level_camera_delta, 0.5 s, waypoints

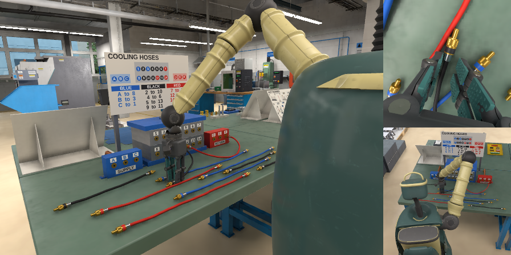R -75 368 836, 0 100 -1, -84 0 54, 25. Base. Camera 391, -1 21 98, 100 3 0

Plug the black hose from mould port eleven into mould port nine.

R500505500500500500475
